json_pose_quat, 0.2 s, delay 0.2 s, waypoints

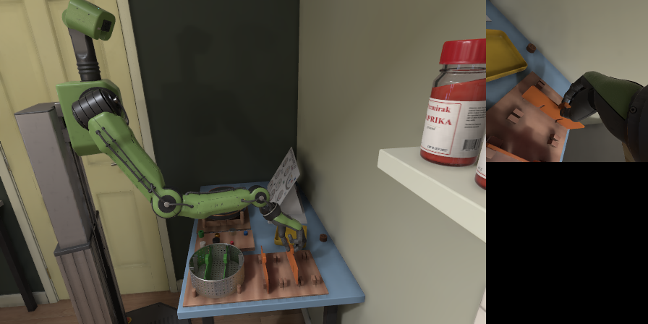R 597 -392 104, -6 -22 -97, 96 -28 0, 7, tips 16 38 124, 22 60 124, 4 60 123, -10 40 66. Base. Camera 202 -1084 720, 30 89 -35, 94 -34 -5
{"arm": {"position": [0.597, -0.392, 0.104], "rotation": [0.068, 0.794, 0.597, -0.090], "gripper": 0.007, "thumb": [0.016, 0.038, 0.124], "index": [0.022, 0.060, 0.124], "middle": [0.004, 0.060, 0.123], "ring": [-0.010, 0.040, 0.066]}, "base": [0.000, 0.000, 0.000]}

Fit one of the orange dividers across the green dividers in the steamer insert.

{"arm": {"position": [0.598, -0.393, 0.109], "rotation": [0.069, 0.795, 0.596, -0.090], "gripper": 0.000, "thumb": [0.017, 0.057, 0.117], "index": [0.021, 0.052, 0.121], "middle": [0.004, 0.052, 0.120]}}
